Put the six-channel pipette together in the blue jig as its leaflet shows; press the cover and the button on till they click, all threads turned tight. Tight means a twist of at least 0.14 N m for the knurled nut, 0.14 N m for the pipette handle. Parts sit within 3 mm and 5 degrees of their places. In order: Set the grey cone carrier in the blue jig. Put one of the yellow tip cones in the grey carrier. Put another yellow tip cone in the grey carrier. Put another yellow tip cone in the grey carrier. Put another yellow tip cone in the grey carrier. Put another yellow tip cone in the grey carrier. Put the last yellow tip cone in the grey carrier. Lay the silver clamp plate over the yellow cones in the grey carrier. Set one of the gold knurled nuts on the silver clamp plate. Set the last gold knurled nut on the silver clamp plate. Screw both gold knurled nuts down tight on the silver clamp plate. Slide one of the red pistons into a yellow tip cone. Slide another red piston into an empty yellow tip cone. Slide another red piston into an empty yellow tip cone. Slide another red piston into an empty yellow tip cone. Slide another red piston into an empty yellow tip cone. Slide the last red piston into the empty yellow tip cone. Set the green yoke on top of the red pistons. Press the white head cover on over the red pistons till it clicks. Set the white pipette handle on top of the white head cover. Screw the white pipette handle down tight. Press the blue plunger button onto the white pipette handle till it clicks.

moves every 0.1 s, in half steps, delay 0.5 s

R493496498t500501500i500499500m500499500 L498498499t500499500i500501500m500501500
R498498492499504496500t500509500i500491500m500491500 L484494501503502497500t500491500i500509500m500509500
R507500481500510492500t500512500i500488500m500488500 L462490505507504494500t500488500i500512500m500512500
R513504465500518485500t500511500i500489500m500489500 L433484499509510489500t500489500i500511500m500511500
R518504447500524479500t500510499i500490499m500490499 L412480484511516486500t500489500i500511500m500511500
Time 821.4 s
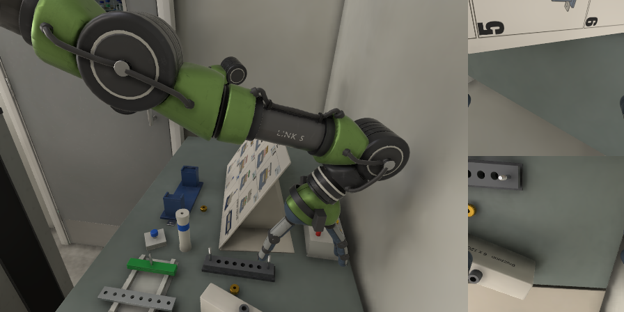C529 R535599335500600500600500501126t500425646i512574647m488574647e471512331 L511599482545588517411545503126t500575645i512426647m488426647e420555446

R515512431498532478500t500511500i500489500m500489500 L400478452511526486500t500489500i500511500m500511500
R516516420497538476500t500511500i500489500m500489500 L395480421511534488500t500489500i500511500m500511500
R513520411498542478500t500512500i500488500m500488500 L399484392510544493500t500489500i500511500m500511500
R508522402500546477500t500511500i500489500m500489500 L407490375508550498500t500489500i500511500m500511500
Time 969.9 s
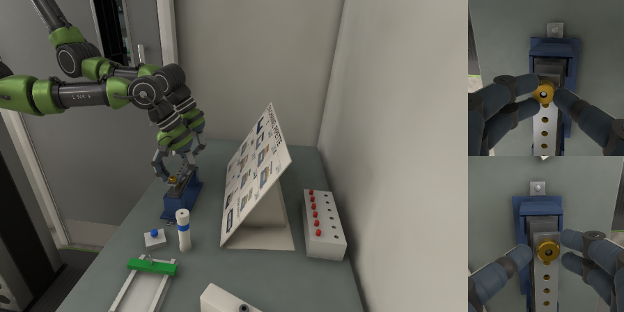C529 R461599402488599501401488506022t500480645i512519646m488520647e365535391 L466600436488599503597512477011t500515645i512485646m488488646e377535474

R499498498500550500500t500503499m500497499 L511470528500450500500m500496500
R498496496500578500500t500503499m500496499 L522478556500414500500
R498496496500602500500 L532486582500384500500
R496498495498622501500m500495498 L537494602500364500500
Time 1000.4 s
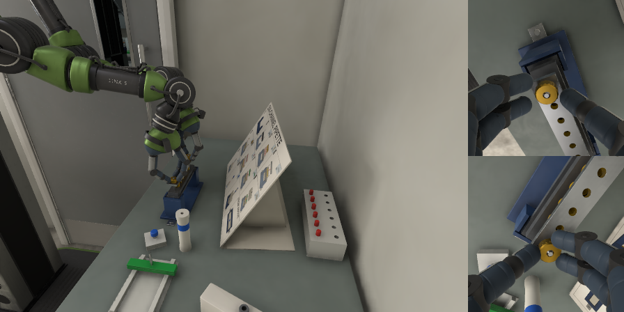C529 R460600402511599506585488551010t500487644i512513646m488515646e387516395 L466600436497600502580504440023t500521646i512480646m488481647e373538477

R498472496 L497498499
R499470494500504500500t500498500i500501500
R505476487500524500500t500498500i500502500
R509486482500548500500t500498501i500502501m500501501
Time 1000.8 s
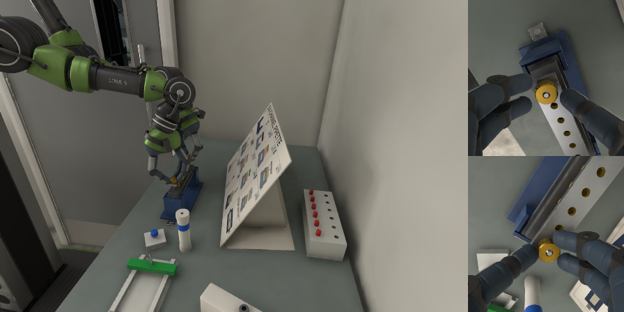C529 R460600402511599506585488551015t500484645i512515646m488517646e388516395 L466600436497600502580504440023t500521646i512480646m488481647e373538477

R514494478500574500500t500498501i500502501
R517496479500592500500
R510496484500602500500
R502496495500608500500
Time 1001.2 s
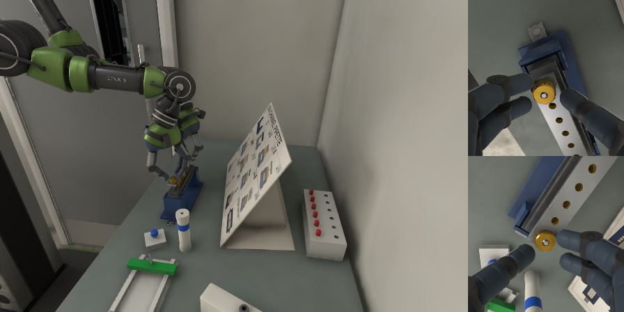C529 R461596402511599506585488550019t500481645i512518646m488519646e386518395 L466600436497600502580504440023t500521646i512480646m488481647e373538477

R491496509501608502500
R483496519502608504500
R478496524504600505500
R477498526505590506500
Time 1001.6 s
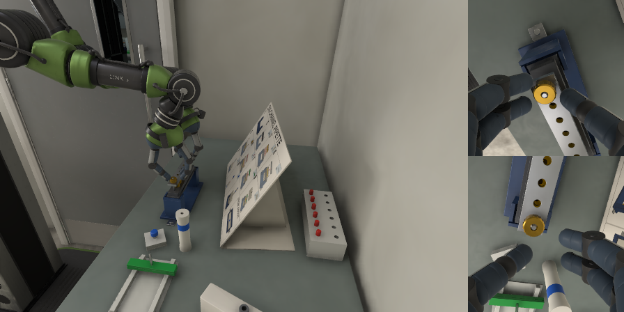C529 R464596398512599501599488512023t500479646i512520647m488520647e391513392 L466600436497600502580504440023t500521646i512480646m488481647e373538477

R481502520507568506500
R487508515507546506500
R492514506507524506500
R496520502
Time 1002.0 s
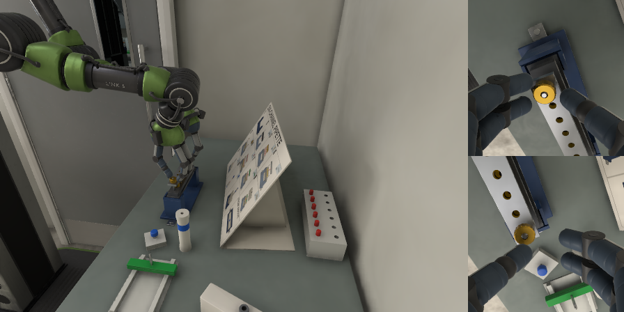C529 R463595399510599494587489453023t500479646i512520647m488520647e390514389 L466600436497600502580504440023t500521646i512480646m488481647e373538477

R497520499
R497518499
hold
R496504500
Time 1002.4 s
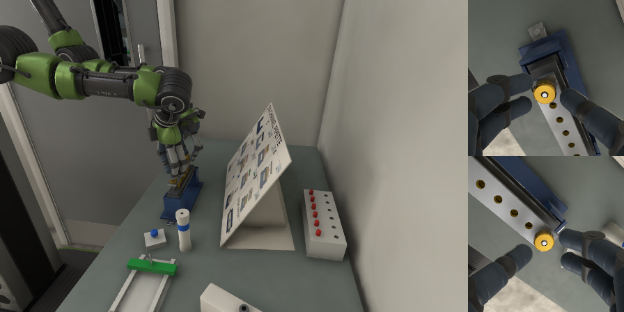C529 R461596403504600495564493423023t500479646i512520647m488520647e385520388 L466600436497600502580504440023t500521646i512480646m488481647e373538477

hold
hold
hold
hold
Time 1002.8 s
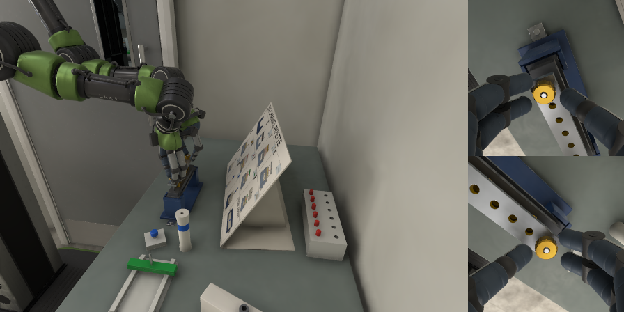C529 R461600403503600496562496422023t500479646i512520647m488520647e386518387 L466600436497600502580504440023t500521646i512480646m488481647e373538477

hold
R496496502
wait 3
R496500500500502500500t500505500i500496500m500495500 L498500501t500495500i500504500m500505500
Ri500495500m500494500 L498500501500502500500
Rt500506500i500495500m500494500 Lt500495500i500505500m500505500
R496500500500502500500t500505500i500495500m500495500 Lt500495500i500505500m500505500
Rt500503499i500498500m500497499 L497500499500502500500t500498500i500502500m500501500
R496498500500504500500t500510495i500494497m500493496 Lt500490496i500506498m500507497
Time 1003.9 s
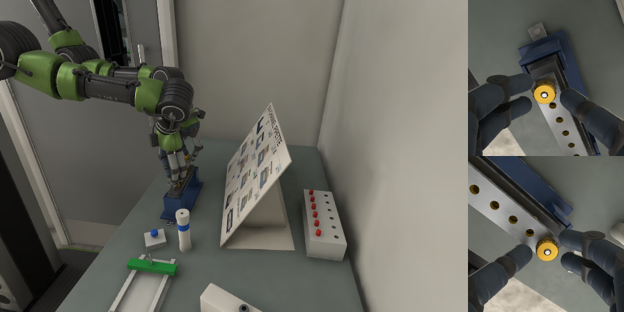C529 R460600403503600496562495422023t500479646i512520647m488520647e387518387 L466600436497600502580504440023t500521646i512480646m488481647e373538477

R496498500500506500500t500516492i500489495m500488494 L497500499500506500500t500481490i500513494m500514493
R496498502500512500500t500515493m500489495 L497498499500512500500t500479489i500515493m500515493
R498496501500522500500t500518491i500487494m500486494 L498498501500522500500t500482491i500516493
R497496499500534500500t500520489i500485493m500483492 L498496501500534500500t500481491i500517493m500515494
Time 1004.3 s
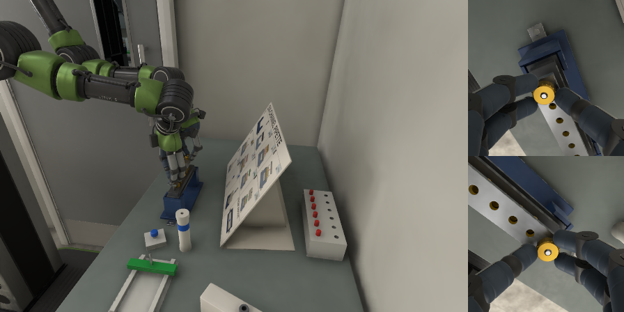C529 R460600403503600496561496421013t500484646i512514647m488514647e387518387 L466600436497600502579504439013t500516646i512485647m488486647e374538477

R497496499500552500500t500521489i500484493m500482492 L497496499500552500500t500480490i500519492m500516494
R498496501499568498500t500522489i500483493m500481492 L497496499500568500500
R497496499499578498500t500523488i500482492m500480491 L496498500500578500500
R497496499501582497500 L496498500499582498500
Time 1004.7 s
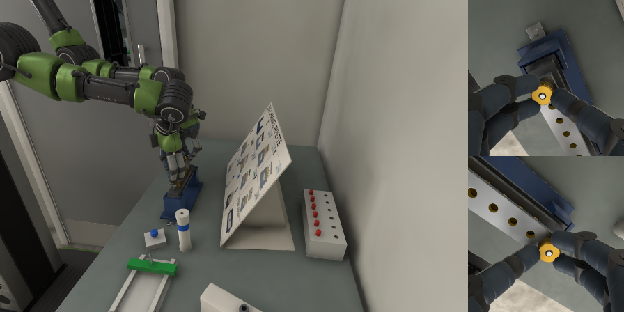C529 R460601403502600496558496418009t500487644i512513646m488513646e386518387 L466601436496600503576504436008t500512644i512486646m488489645e374538477

R497496499502584499500 L496498500497584499500t500481491i500517493m500513494
R499496498502584499500i500483492 L496496500498584501500
R499498498500584500500 L496496500498584501500
R499496498500584500500m500482492 L497496499500584500500t500482492m500512495
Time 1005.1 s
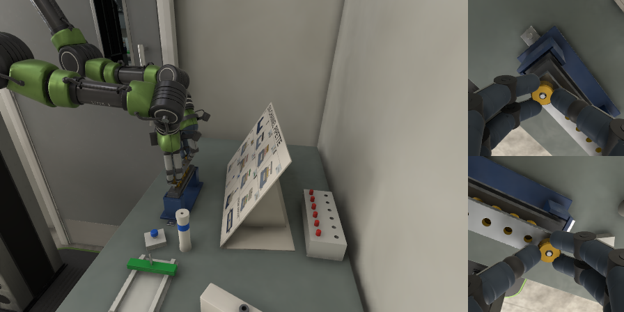C529 R460601403501600495531495405008t500487644i512512645m488512646e382523387 L466601435497600504554505416008t500512644i512486646m488490646e376537478

R499496498499584498500 L496498502500584500500
R499496498499586498500 L496496500500584500500
R499498498499586498500 L497496499500584500500t500483492i500516493
R499498498500584500500 L497496499500582500500m500511495
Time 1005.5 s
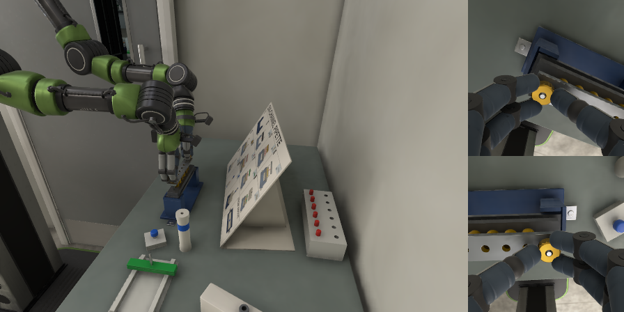C529 R461600403499600496485496401007t500487644i512512645m488512646e373530386 L466601436499600505510505401008t500512644i512486646m488490646e381534478

R498498496501574497500 L497498499500572500500t500484493m500510496
R496498497501562497500t500522489m500484493 L497498499500562500500i500518492m500507497
R495498498499548498500 L499498498500548500500
R493498499500538500500i500485494m500482492 L499496498500538500500i500519492m500504498
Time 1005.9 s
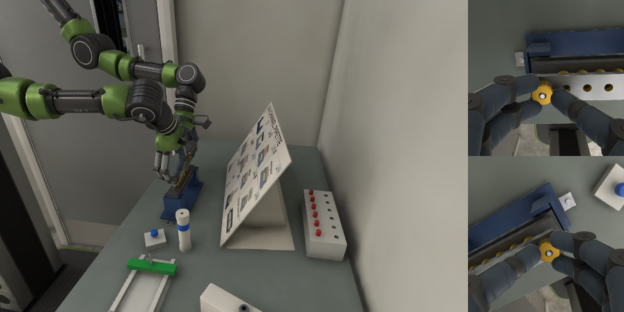C529 R461600403497600496442495419007t500487644i512512645m488511646e366534387 L465601436502600504464505407008t500513644i512486646m488490646e388529476

R494498501500524500500t500521489i500487494 L501496497500524500500
R494498501500514500500 Lm500502499
Rt500520490i500489495m500482492
Rm500483492
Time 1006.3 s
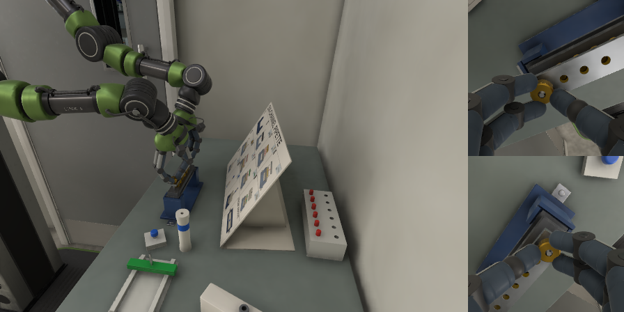C529 R461600403497600498414496448007t500487644i512511645m488512646e362537388 L465601436503600503430504428006t500512644i512484646m488494644e395523473

hold
Ri500490495 Lt500486494i500520491m500501500
Rt500510496i500495498m500491497 Lt500493497i500511496m500501500
R494500501t500499500i500499500m500499500 Lt500499500i500501500m500500499
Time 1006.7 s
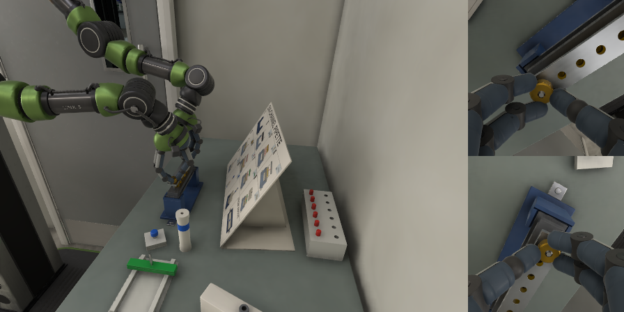C529 R461600403496600498408496460007t500487644i512510645m488513646e361538388 L465601436503600503421504438005t500512644i512484647m488495644e398519472

Rt500498500i500502500m500501500 Lt500502500i500499500m500498500
Rt500498500i500503500m500503500 Lt500503500i500498500m500497500
Rt500498500i500504500m500504500 Lt500504500i500497500m500496501
Ri500503500m500504500 Lt500506500i500497499m500490501
Rt500499499i500503500 Lt500508501i500497499m500487502
Ri500502500 Lt500508502m500485503
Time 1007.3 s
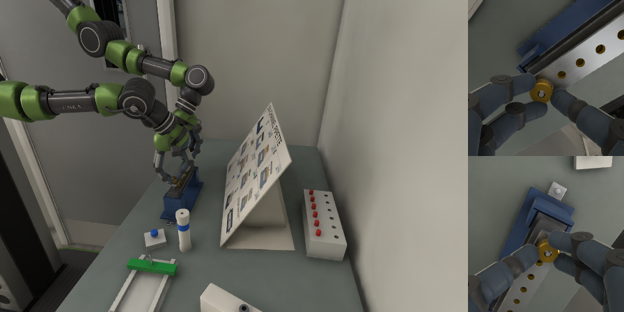C529 R461600403497600498408496461010t500484645i512510645m488514647e361538388 L465601436503600503421504438007t500513644i512482647m488495644e398519472

Li500501500m500487502
Ri500503500m500502500 Lt500501501m500495501
Rt500499501i500503501 L496498502t500499500m500501500
R496498502i500503501 L496500502
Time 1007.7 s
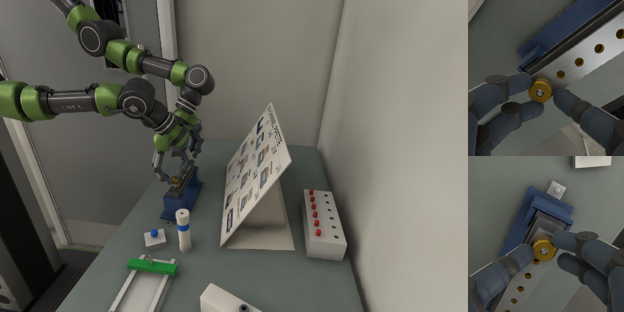C529 R461600403496600498408496461017t500481645i512514645m488517647e361538388 L465601436503600503421504439015t500516644i512479647m488489644e399519472

Rt500498501i500502501 L496500502i500501500m500503500
R498496501i500502500 L496496502t500499500
R498492501500488500500 L496490500500488500500
R498482501500468500500i500501500 L496482500500466500500
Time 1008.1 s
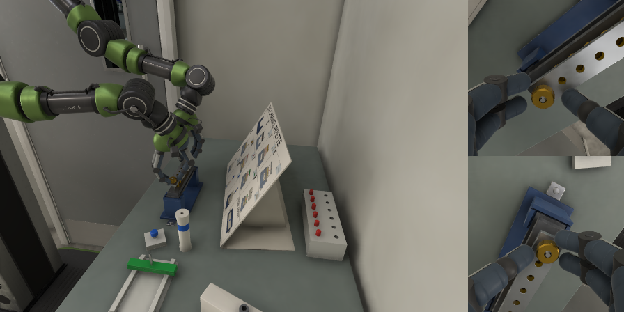C529 R461601403496600498408496461019t500481644i512517646m488519647e360538388 L466601435503600503421504439028t500522646i512479646m488476647e399518471

R498474501500450500500 L496474500500436500500
R498468501500440500500 L496470500500410500500
R498472501500434500500 L497472499500394500500
R496482502500430500500 L499482498500386500500
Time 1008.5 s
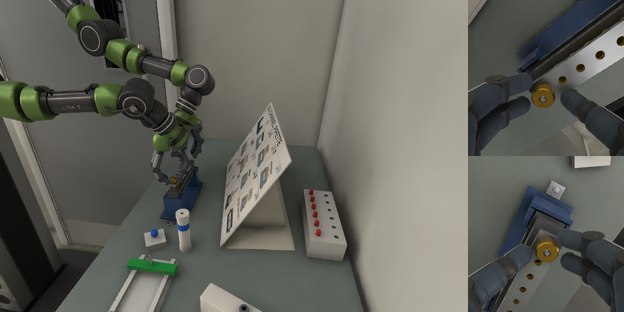C529 R461600403496600498408496461023t500479645i512519646m488520647e360538388 L466601436503600503421504438024t500521645i512480646m488480646e399518471

R496492502500436500500 L500490500500382500500
R496498502500450500500 L502496499499382498500
R500498500502470499500 L500500500499382498500
R497504499 L500504500499382498500
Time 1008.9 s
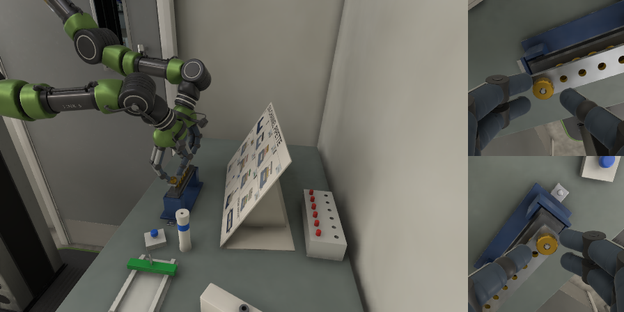C529 R461597403497600497422495438023t500479645i512520646m488520647e362537388 L465597436502600504448505414024t500521645i512480646m488480646e393525474

R497510499501494502500 L498510501499388498500
R496516500 L498516501499398498500
R498520501500500500500 L498520501499418498500
R498520501 L498522501499442498500
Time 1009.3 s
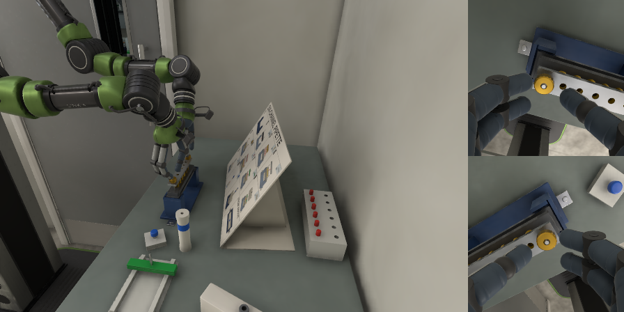C529 R461595403498600496447495415023t500479645i512520646m488520647e365535387 L466595435499600505512505401024t500521645i512480646m488480646e383532477

R498516501 L498516501500464500500
L496510502
hold
hold
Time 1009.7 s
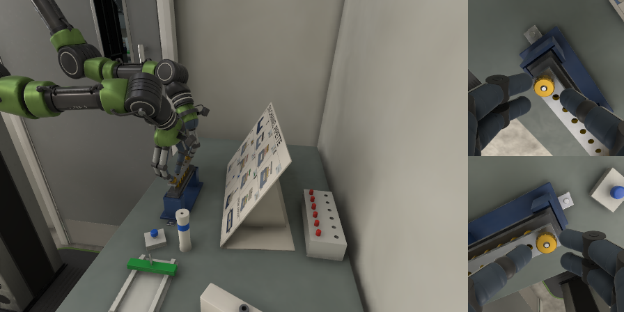C529 R461597403497600496451495413023t500479645i512520646m488520647e367534386 L466597436497600503568505427024t500521645i512480646m488480646e375537478

hold
L497498499
Rt500503500i500496500m500496500 Lt500496500i500504500m500504500
R497500499t500504500m500495500 Lt500495500m500505500
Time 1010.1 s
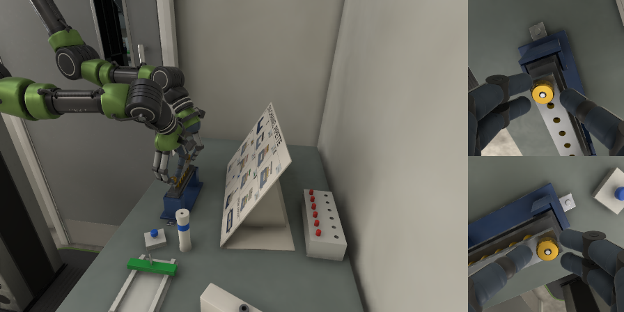C529 R461600403498600496451496413023t500479645i512520646m488520647e367534386 L466600436496600502582504443024t500521645i512480646m488480646e374538477

R499500498i500495500m500495500 L498500501i500504500
Rt500504500i500495500m500495500 Lt500495500i500504500m500505500
R498500501500502500500t500504500i500495500m500496500 L496500502500502500500t500496500i500504500m500505500
Rt500504500 Lt500499500i500505500
Rt500510496i500493497m500492497 Lt500489495i500508497m500507497
R498498501500506500500t500520490i500485493m500483492 L498500501500506500500t500479489i500515493m500514493
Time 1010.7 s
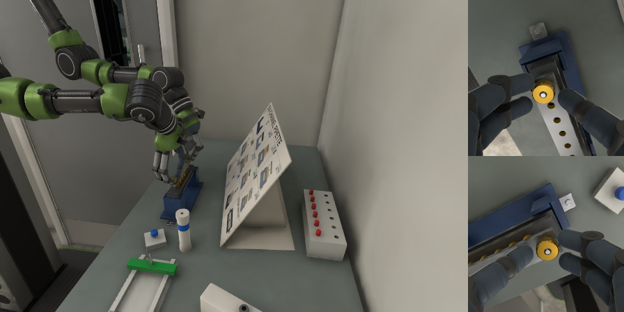C529 R461600403498600496451496413019t500481645i512518646m488517647e367534386 L466600436496600502582505443019t500518645i512482646m488482647e373538477

R498500501500510500500t500523487i500482491m500480490 L497500499500510500500t500477488i500516492m500515492
R499498498500520500500t500520489i500485493m500482491 L500498500499520498500t500480490i500516493m500514494
R499498498500528500500t500520490i500485494m500481492 L498498501499528498500t500480490i500517493m500514494
R497496499500540500500t500521490i500484493m500480491 L498496501500540500500t500478489i500519492m500515493
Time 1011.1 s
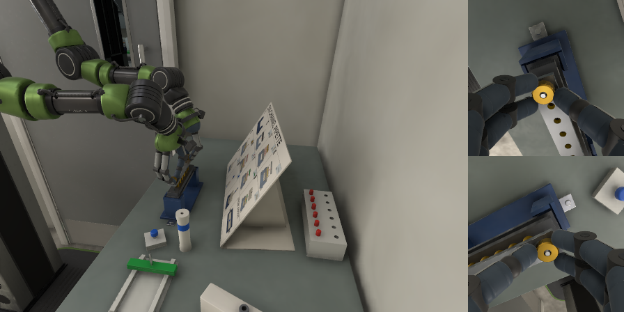C529 R461600403498600496450496413012t500484645i512513647m488514647e367534386 L466600436496600502582505443012t500515646i512485647m488487647e373538477

R497496499499552498500t500522489i500483493m500479491 L496498500500550500500
R499498498499558498500 L497498499500558500500
R499498498499560498500i500485493 L498498501500562500500m500514494
R498498501500556500500t500521490i500488495m500478490 L498498501500558500500
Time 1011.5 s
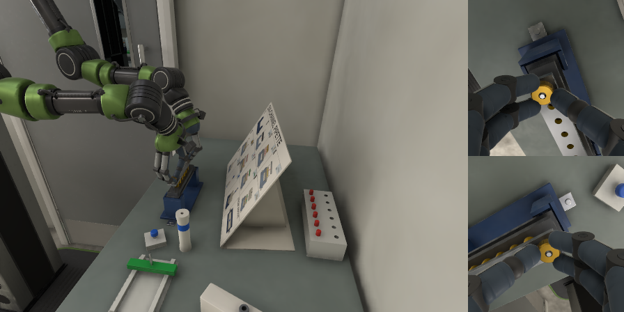C529 R461601403497600497446496416008t500487644i512511645m488513646e366534386 L466601436496600503579505438008t500512644i512486646m488489645e374538477

R496498502500548500500t500519491i500492496m500478490 L499498503499550498500t500480490i500521491m500512495
R496500502500540500500t500518491i500498499 L499498503497540499500t500481491m500509496
R494504501500532500500t500513494i500502501m500481491 L499496503498530501500t500482491m500507497
Ri500497499m500483493 L499496503500520500500t500483492i500521491m500505498
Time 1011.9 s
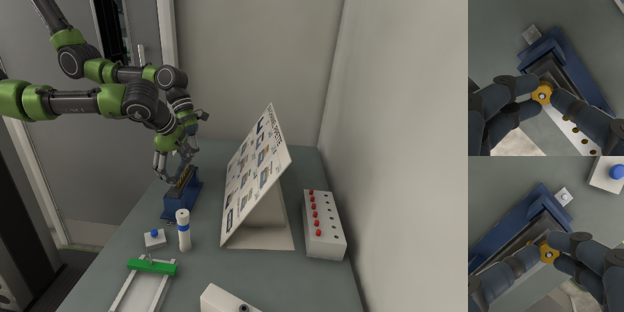C529 R461600403497600497426496433007t500487644i512508645m488513647e363536387 L466601435497600504561505421007t500512644i512485646m488490645e376537478

Rt500509497i500498499m500483493 Lt500484492i500520491m500504498
Rt500508497i500499499 Lt500484493m500503499
R495506503499502503500t500508498m500484494 Lt500485493
Rt500507498i500501500 Lm500502499
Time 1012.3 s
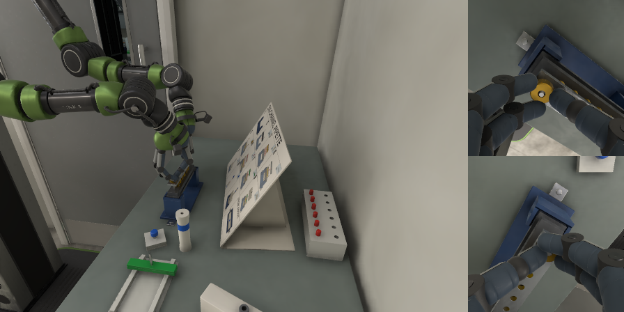C529 R461599403496600498410496457000t500492641i512502642m488514647e361537388 L466601435499600504535504406005t500511644i512484647m488493644e379535478

Rt500506498m500485494 Li500520491
Rt500504499m500486495 L501498502
Rt500503500i500502501m500487495
Rt500502500i500503501 Lt500486494m500502499
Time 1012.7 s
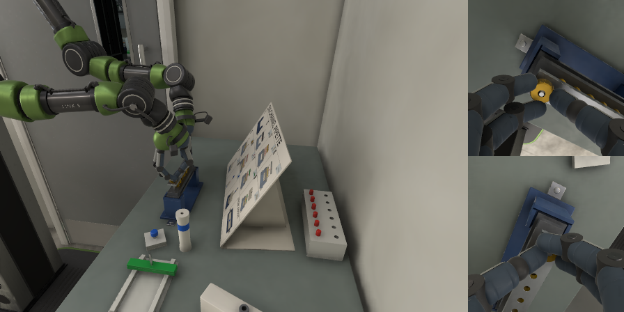C529 R462599403497600499407497464000t500493641i512501642m488515647e361538389 L465601435499600504527504404006t500511644i512484647m488494644e380535478

Rt500501500i500501501m500493498 Lt500493497i500510496m500501499
Rt500500499i500500499m500500501 Lt500501500i500501500m500501500
Rt500499500i500502500m500502500 Lt500502500i500499500m500498500
Rt500497500i500503500m500503499 Lt500503500i500498500m500497500
Rt500496501i500505501m500504499 Lt500503500i500497500m500495500
Rt500489502i500514502m500506499 Lt500506500i500495499m500489501
Rt500484504i500520504m500504499 Lt500506501m500486502
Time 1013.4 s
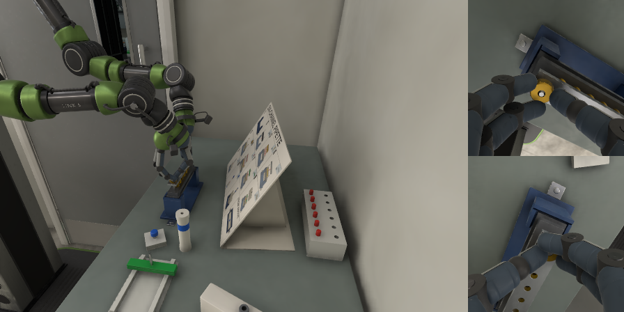C529 R462599403496600499406496465000t500493642i512502643m488516648e361537389 L465601435499600504527504404007t500512644i512483647m488493644e380535478

Rt500481505i500523505m500501499 Lt500505501i500499500m500486502
Rt500486504i500518504 Lm500492501
Rt500498501i500505502 Lm500498501
Rt500503500i500498500 Li500501500m500501501
Ri500495500 Lt500501500m500502500
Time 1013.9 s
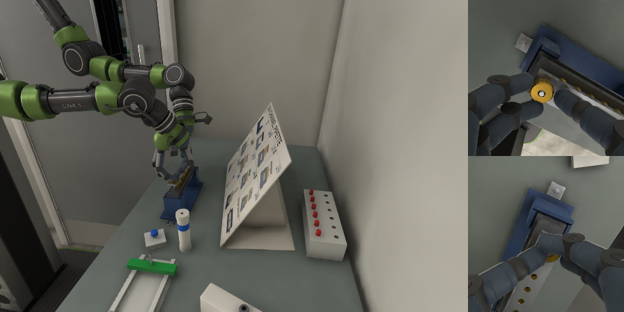C529 R462600402496600499406496465004t500491641i512504642m488520647e361537389 L465601435499600504526504404015t500516644i512480647m488489644e380535478

Rt500503500
R497500499 L498500501m500501500
hold
R497498499 L498498501
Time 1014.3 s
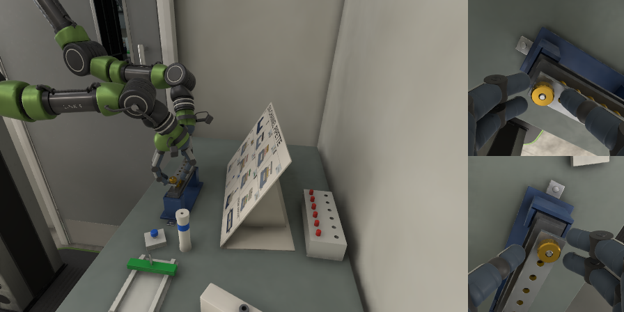C529 R461600403495600499406495465034t500473646i512526647m488522647e361538389 L466601436499600504527504404026t500521645i512478647m488477646e380535478

R497494499 L498492501
R498488501 L496488500
R498476501 L496476500
R496460502 L496462500
R492446493499498498500 L493454503
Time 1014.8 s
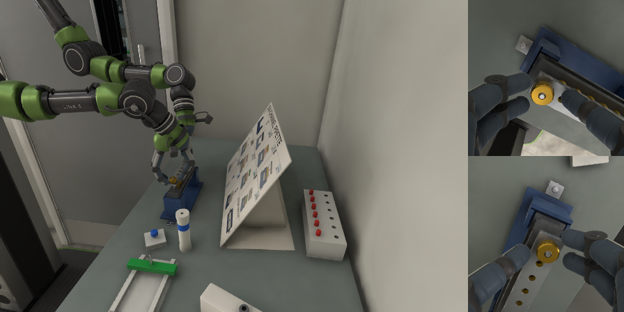C529 R461601403495600499406495465026t500478646i512521647m488522647e361538389 L466601436499600504527504404026t500522645i512479647m488479647e380535478

R488436479499496498500 L481456507
R478428453496492497500 L457472516501502497500
R466422423496488497500 L426492526504502494500
R454418398494484496500 L395514539506504490500
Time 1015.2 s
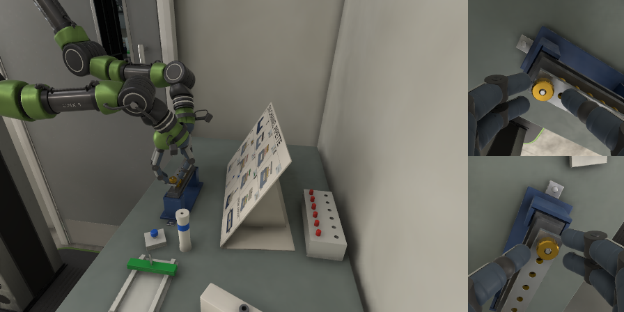C529 R461598403496600499406495465026t500478646i512521647m488522647e361538389 L466598436499600504527504404026t500522645i512479647m488479647e380535478

R443420381494480496500 L370532548507504488500
R440420374493478494500 L358544554507504488500
R439424372493476494500 L356548555507504488500
R441424371490476494500 L371544550506504488500
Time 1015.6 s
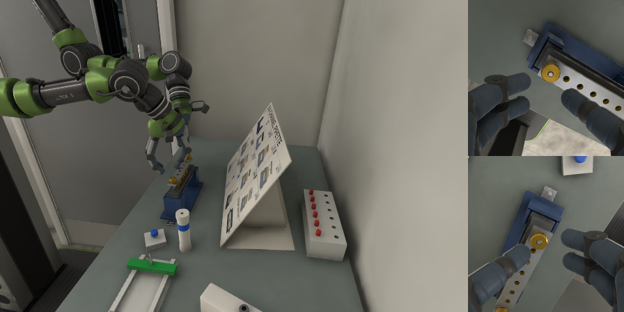C529 R459588399497600498407496462026t500478646i512521647m488522647e359539388 L462592437500600504526504404026t500522645i512479647m488479647e377537479

R443426370490476494500 L397536540505504491500
R443426370491476495500 L429526527504502494500
R441426371491478495500
R442426373491478495500 L485506505
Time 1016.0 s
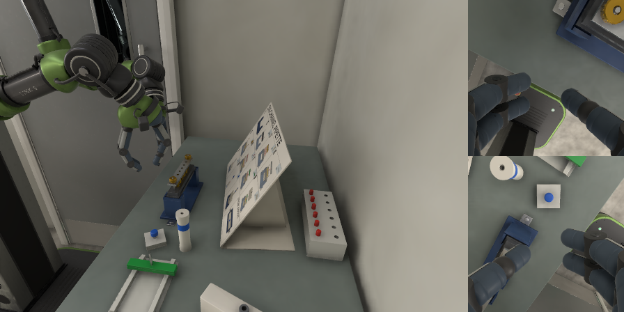C529 R451575379501600494412498452026t500478646i512521647m488522647e352542382 L442597445507599508525506403026t500522645i512479647m488479647e356545486

R443428376492480497500
R449436389494484496500
R458446411495488498500
R470464441
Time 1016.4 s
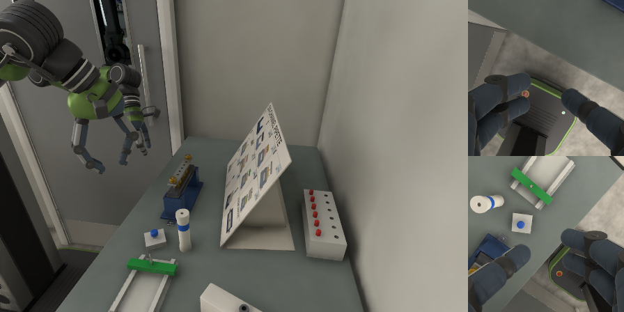C529 R441563358506599490419499441026t500478646i512521647m488522647e348543376 L426603451512599510523507403026t500522645i512479647m488479647e335548493

R484478470
hold
R497496499
hold
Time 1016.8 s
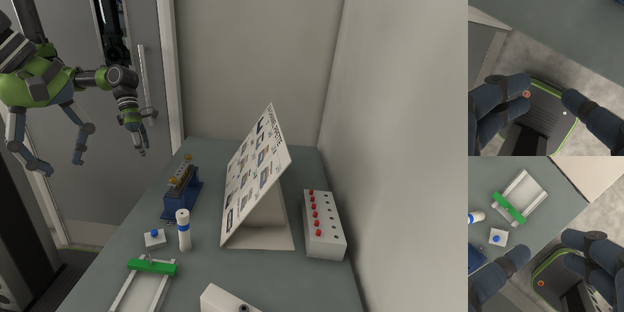C529 R433551337510599487426498432026t500478646i512521647m488522647e349541368 L425604451512599511523508403026t500522645i512479647m488479647e333548494

hold
hold
B500500501
B503497506
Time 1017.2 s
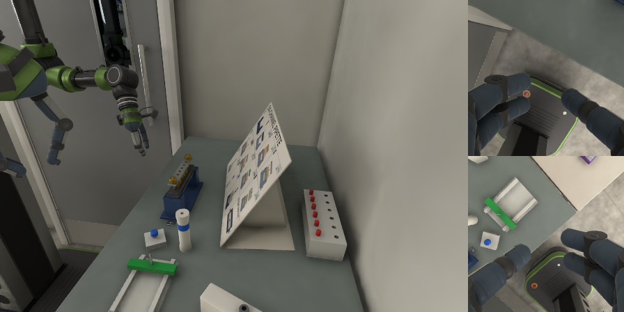C529 R430548332510598486428498431026t500478646i512521647m488522647e350540365 L425604451512599511523508403026t500522645i512479647m488479647e333548494

B508490516
B515482529
B522475541
B528470551
L502500495 B533464560
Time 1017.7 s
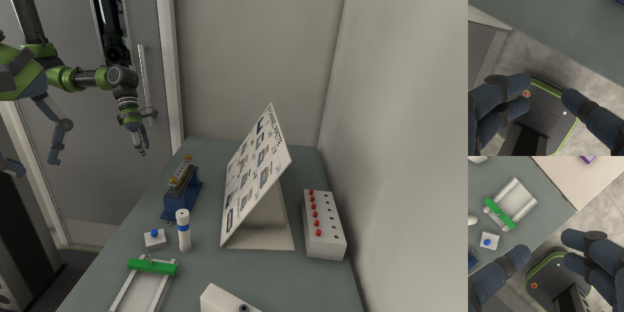C529 R430548332510598486428497431026t500478646i512521647m488522647e350540365 L425604452512599511523508403026t500522645i512479647m488479647e333548494

B537460569
B541456575
B544455580
B545453583
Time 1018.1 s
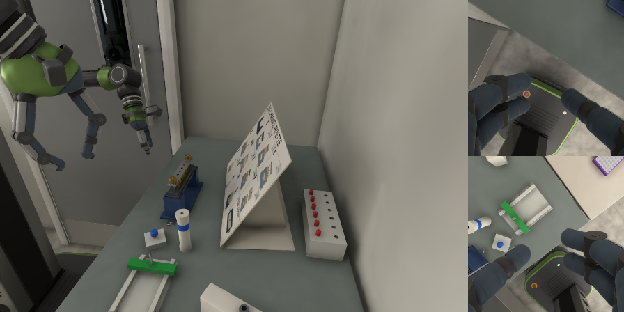C529 R444547336512598486434497425026t500478646i512521647m488522647e360540361 L428604455512599512532507406026t500522645i512479647m488479647e334548489

B545453584
B545453582
B544455579
B541457574
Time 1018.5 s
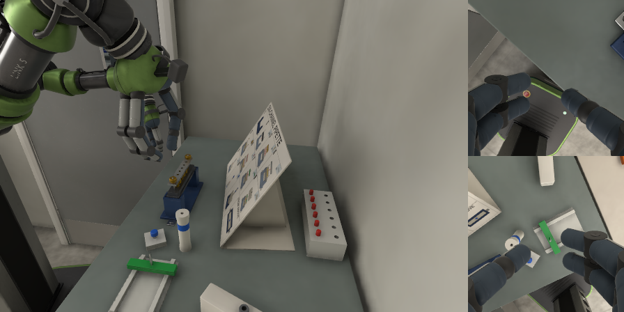C529 R477548346514598489450497413026t500478646i512521647m488522647e387540355 L438604459509599514550508414026t500522645i512479647m488479647e337548476

B536461568
B531465560
B526471550
B521477539
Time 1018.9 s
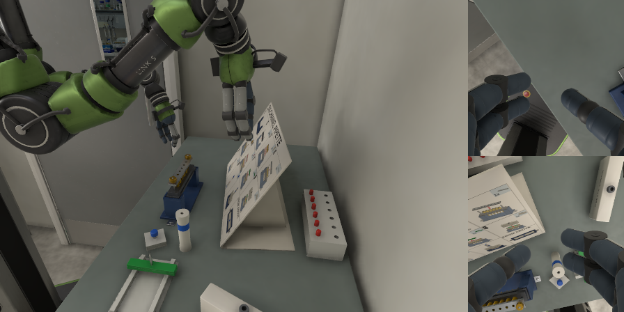C529 R511548368516598493472497404026t500478646i512521647m488522647e421540356 L446604469505599516569508428026t500522645i512479647m488479647e345548461

B514484527
B507491515
hold
hold
